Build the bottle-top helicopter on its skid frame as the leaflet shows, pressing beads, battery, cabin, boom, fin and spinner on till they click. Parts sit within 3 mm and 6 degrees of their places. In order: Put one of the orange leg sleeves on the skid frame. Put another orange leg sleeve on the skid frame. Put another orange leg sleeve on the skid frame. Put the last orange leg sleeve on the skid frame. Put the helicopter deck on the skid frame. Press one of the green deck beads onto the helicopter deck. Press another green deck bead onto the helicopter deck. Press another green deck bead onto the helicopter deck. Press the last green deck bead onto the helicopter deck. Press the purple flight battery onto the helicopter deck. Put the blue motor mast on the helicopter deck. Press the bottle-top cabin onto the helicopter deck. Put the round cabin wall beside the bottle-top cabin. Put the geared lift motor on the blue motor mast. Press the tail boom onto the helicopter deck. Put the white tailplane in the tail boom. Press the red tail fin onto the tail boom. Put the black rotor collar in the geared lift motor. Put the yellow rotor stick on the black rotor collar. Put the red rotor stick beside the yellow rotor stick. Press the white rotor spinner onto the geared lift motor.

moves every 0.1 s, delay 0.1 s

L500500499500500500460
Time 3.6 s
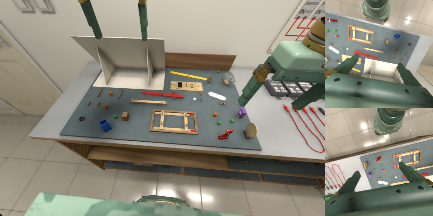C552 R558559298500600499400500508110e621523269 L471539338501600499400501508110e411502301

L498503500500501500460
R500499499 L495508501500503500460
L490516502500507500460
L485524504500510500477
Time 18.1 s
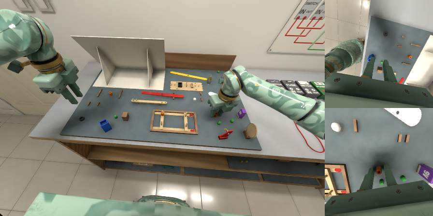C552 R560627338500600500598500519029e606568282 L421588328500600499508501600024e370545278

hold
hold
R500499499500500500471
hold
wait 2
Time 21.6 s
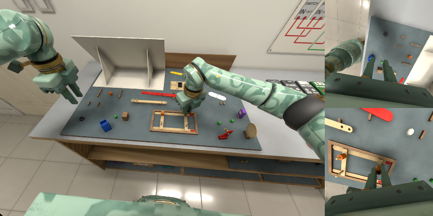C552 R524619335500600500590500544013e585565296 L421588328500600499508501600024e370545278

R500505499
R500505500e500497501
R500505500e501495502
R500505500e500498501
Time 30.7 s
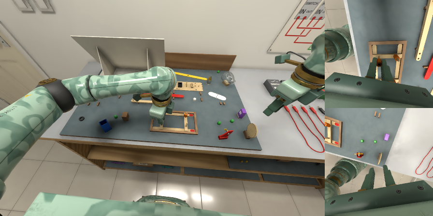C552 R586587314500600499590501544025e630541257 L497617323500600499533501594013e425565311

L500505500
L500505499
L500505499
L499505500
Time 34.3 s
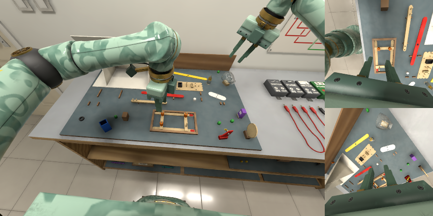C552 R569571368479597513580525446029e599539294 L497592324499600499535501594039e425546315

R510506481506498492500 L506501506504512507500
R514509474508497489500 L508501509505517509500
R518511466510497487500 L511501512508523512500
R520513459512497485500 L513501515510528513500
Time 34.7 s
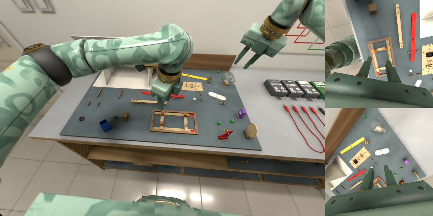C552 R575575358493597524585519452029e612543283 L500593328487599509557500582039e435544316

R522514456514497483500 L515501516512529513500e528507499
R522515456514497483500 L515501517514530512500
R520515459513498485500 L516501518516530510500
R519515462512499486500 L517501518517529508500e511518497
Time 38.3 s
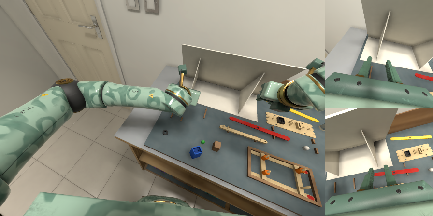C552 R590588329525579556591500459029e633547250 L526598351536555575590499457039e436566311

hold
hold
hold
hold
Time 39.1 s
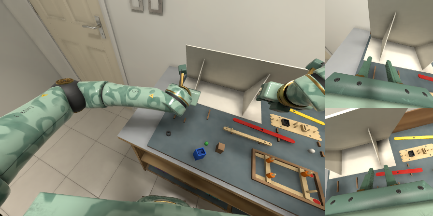C552 R590588329525579556591500459029e631547252 L526598351536555576590499457039e433566312

L503503504
L508506508
L515511514
L519515520
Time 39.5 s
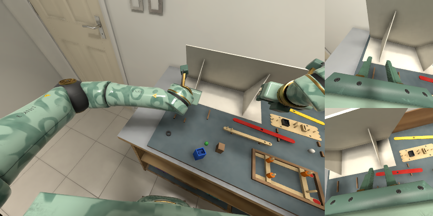C552 R590588329525579556591500459029e631547251 L529601355536555576590499457039e437566312

L522520526
L523523530
L521525533
L519526534499500500500
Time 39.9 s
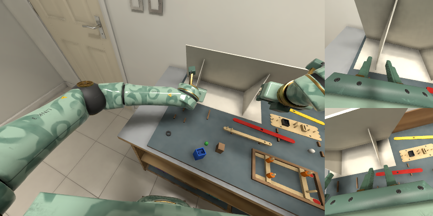C552 R590588329525579556591500459029e631547251 L539610367536555576591500458039e449567310

L514522528
L511516522
L507510515
L504506508
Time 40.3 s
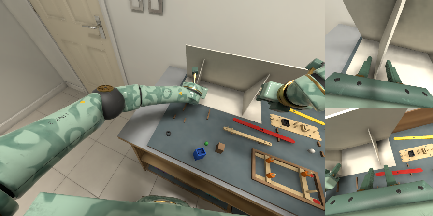C552 R590588329525579556591500459029e631547251 L544618378535555575591499458039e461568307

L501502503
L500500501
hold
hold
L500500499500500500460
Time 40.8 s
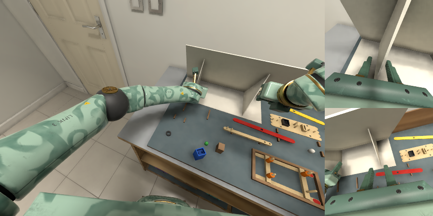C552 R590588329525579556591500459029e631547251 L545618379536555575591499458039e462568307

hold
hold
hold
hold
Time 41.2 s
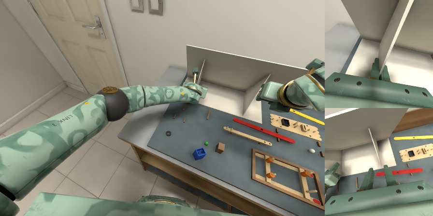C552 R590588329525579556591500459029e631547251 L545619379536555575591499458002e462568307

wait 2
L499499500
hold
L497499501
L497499501
hold
L499499500
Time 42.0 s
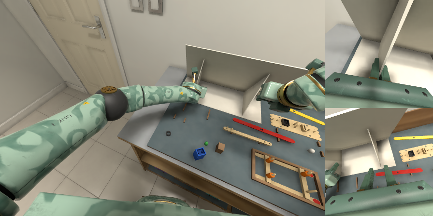C552 R590588329525579556591500459029e631547251 L544619379536555575591499458003e461568307

hold
hold
L496499501
L491499503
L486499506
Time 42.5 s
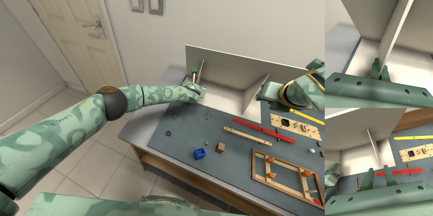C552 R590588329525579556591500459029e631547251 L543619379536555575590499457003e460568307

L482499508
L475499511
L471499513
L468499514
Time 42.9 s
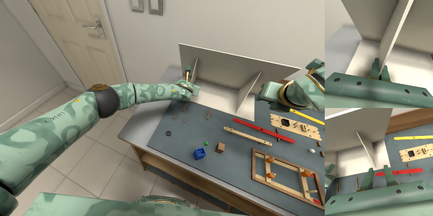C552 R590588329525579556591500459029e631547251 L534619383536555575590499457003e450567310

L467499515
L467500515
L466499515
L466499515
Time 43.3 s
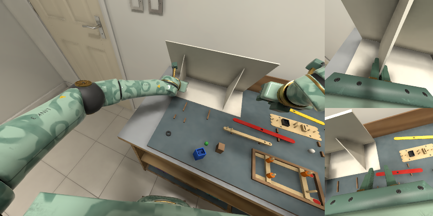C552 R590588329525579556591500459029e631547251 L520619390536555575590499457003e440566312

L467500515
L467500515
L466500515
L465500515
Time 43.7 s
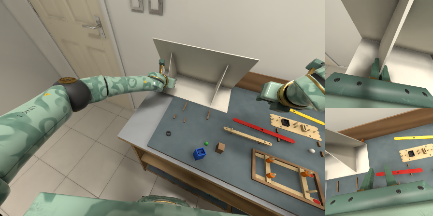C552 R590588329525579556591500459029e631547251 L506619396536555575590499457003e431564312

L466500515
L469500514
L471500513
L476500511
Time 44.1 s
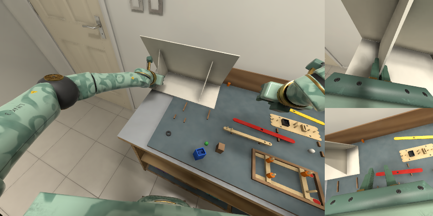C552 R590588329525579556591500459029e631547251 L494619402536555575590499457003e426562312

L480499509
L487499506
L492500504
L496500502
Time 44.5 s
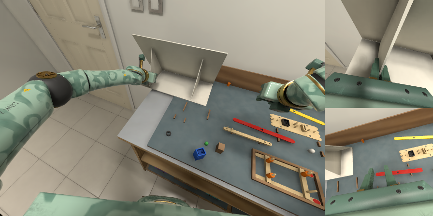C552 R590588329525579556591500459029e631547251 L485619406536555575590499457003e423560312

hold
hold
R500501506
R501503513
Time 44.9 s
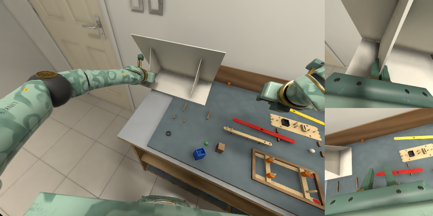C552 R590588329525579556591500459029e631547252 L484619407536555575591499458003e423560312

R501506523
R502508532
R502510543
R503513551500500500500
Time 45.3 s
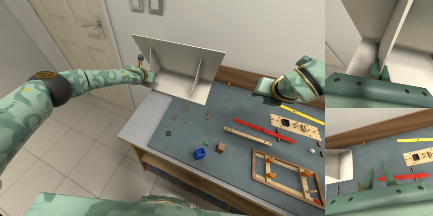C552 R590592341525579556591500459029e627550261 L484619407536555575591499458003e423560312

R503515553e480508534
R503516554
R502518552
R502523550e472508533
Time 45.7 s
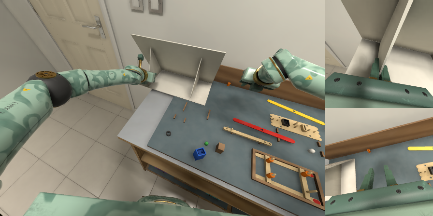C552 R591599364525579555591500459029e618554275 L484619406536555575591499458003e423560312

R502529545e472504530
R501531538501500500500e472506526
R500529529
R500525520
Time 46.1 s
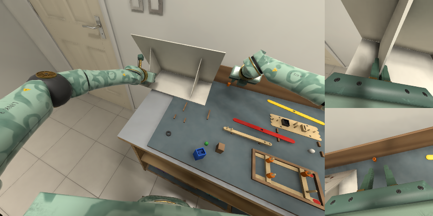C552 R592611382525580555591500458029e605557287 L484619407536555575591499458003e423560312

R500517512
R500510507
hold
hold
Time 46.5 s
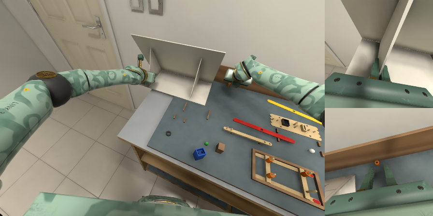C552 R592618387525579556591500459029e601561289 L484619407536555575591499458003e423560312

R500500500
hold
hold
R500499499
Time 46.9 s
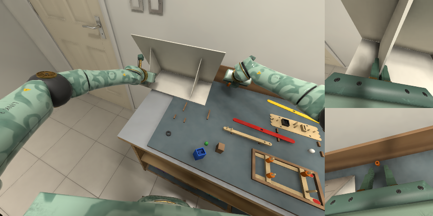C552 R592618387525579556591500459029e601561289 L484619407536555575591499458003e423560312

hold
R500501501
R500504504
R501508508e490499507
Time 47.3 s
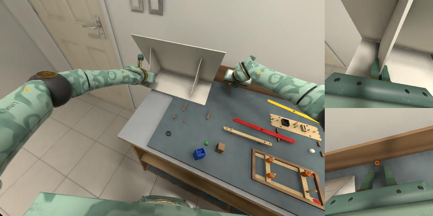C552 R592619388525579556591501459029e600561290 L484619407536555575591499458003e423560312

R503511510500500499500e486500509
R504512510e485504509
R503512508
R502508506
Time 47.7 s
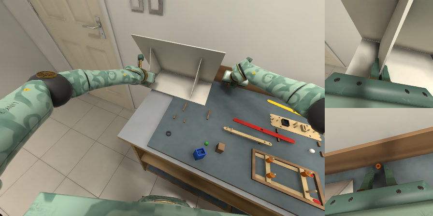C552 R593624392525579556591500459029e594562293 L484619407536555575591499458003e423560312

R501504503
R501502501
hold
hold
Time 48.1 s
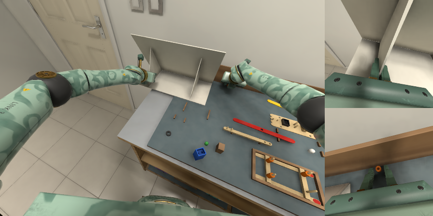C552 R593626393525579556591500459029e592563294 L484619407536555575591499458003e423560312

R500499500
hold
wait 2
R500499499500500500471
hold
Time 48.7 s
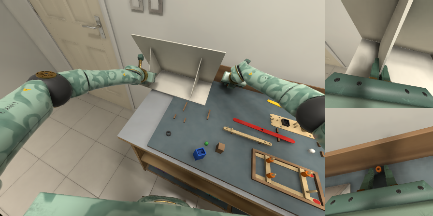C552 R594626394525579556591500459029e592563294 L484619407536555575591499458003e423560312

hold
hold
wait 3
R499496498
R498492496
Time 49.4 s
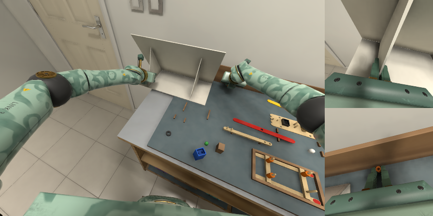C552 R593626393525579556591500459014e592563294 L484619407536555575591499458003e423560312

R497486491
R496481485
R494475477
R492471470
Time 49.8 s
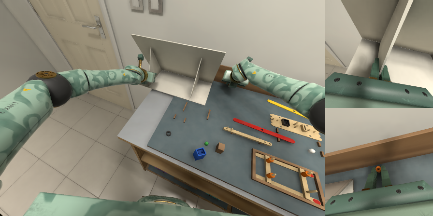C552 R592621390526579556591500459014e598560291 L484619407536555575591499458003e423560312

R490470464499499501500
R489469460499497501500
R487472459499491500500
R485478460499485500500
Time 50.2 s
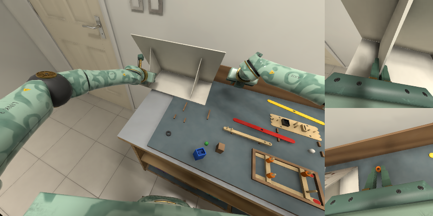C552 R588606373523579557593500462014e615551280 L484619407536555575591499458003e423560312

R485485464499480500500
R485490469500478501500
R486493473500478501500
R486495475500478500500
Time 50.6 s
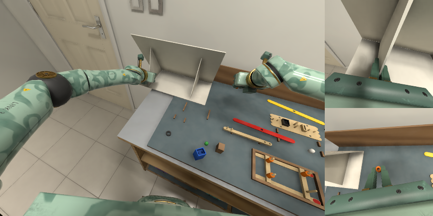C552 R581600359506579561599500490014e624549267 L484619407536555575591499458003e423560312

R487497477500478500500
R487498478500478501500
R488499478499478501500
R488499479500477500500
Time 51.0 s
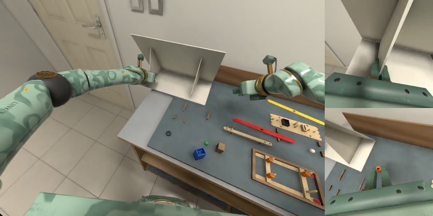C552 R576599349487579560598500522014e629548258 L484619407536555575591499458003e423560312

R488500480500477500500
R489500480500478500500
R489500479500478501500
R489500479500478501500e504495489
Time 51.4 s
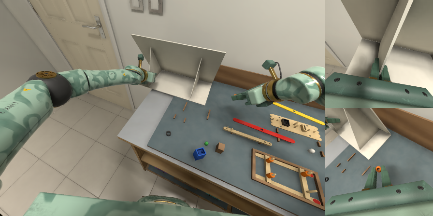C552 R571599340468579553585500552014e631547252 L484619407536555575591499458003e423560312

R489500479500478500500
R489500479500478500500
R489501479499478500500
R490501479499478500500
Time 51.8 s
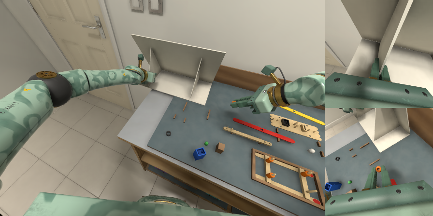C552 R567599331453579540565500576014e632546249 L484619407536555575591499458003e423560312

R490501479500479500500
R491501480500480501500
R492500482499483501500
R494500486500486500500
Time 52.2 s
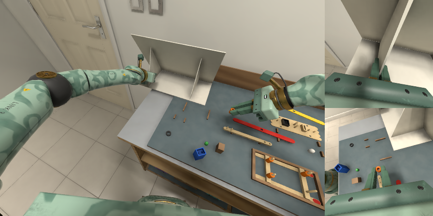C552 R563600324444578526542500591014e632546249 L484619407536555575591499458003e423560312

R496500490500490500500
R497500493500493500500
hold
hold
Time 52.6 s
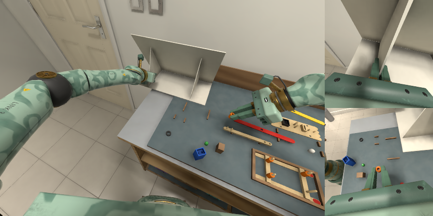C552 R561600319440578516526500597014e632546249 L484619407536555575591499458003e423560312

hold
hold
L503499498
L507499496
L514499493
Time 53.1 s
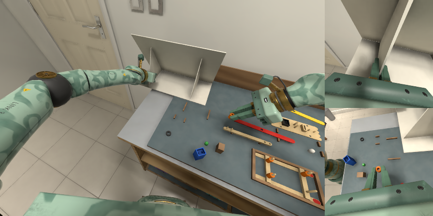C552 R561600319440578516526500597014e632546249 L485619406536555576591499458003e423560312

L519500491
L525500488
L529499486
L533499485
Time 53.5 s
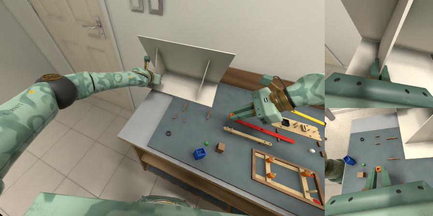C552 R561600319440578516526500597014e632546249 L494619402535555576591499458003e425562312

L534500484
L535500483
L535500483
L535500484
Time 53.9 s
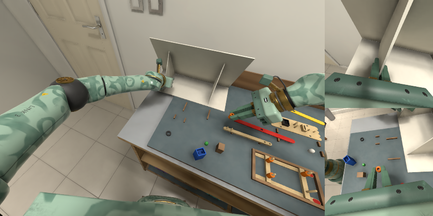C552 R561600319440578516526500597014e632546249 L510619395535555576591499458003e435565312

L534500484
L534500484
L534500484
L535500483
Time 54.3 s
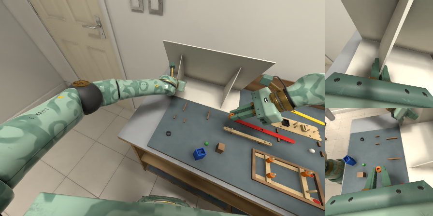C552 R561600319440578516526500597014e632546249 L523619389535555576591499458003e442567311

L534500484
L532500485501501500500
L529500486
L523500488
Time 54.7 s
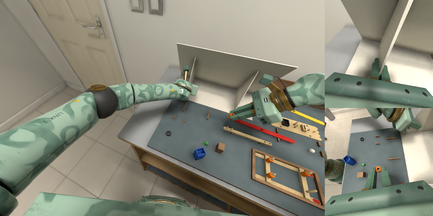C552 R561600319440578516526500597014e632546249 L538619382535555575591499458003e456569308

L519500491
L513500494
L508500497
L503500499
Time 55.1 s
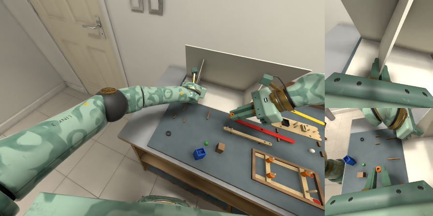C552 R561600319440578516526500597014e632546249 L544619379535555575591499458003e461569307

hold
hold
L500499500500500500500
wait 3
L499499500500500500527
hold
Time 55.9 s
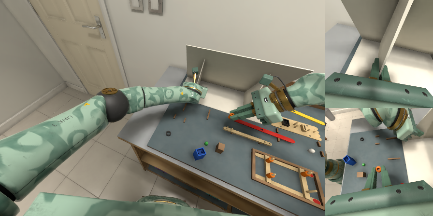C552 R561600319440578516526500597014e632546249 L545619379536555575591499458003e462569306

hold
L500500499
hold
L498498496
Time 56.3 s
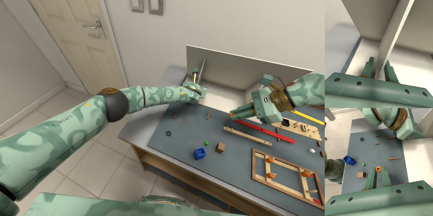C552 R561600319440578516526500597014e632546249 L545619379536555575591499458030e462569306

L496494492501500500500
L492489486
L489484479
L484478471500499500500
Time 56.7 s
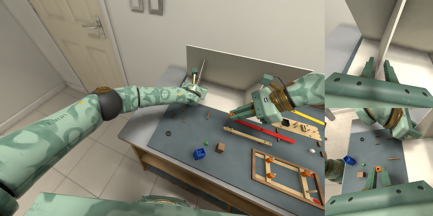C552 R561600319440578516526501597014e632546249 L542615374536555576591500458030e457569308

L479473465499498500500
L469474465495494498500
L460478469492489497500
L453482474489485496500
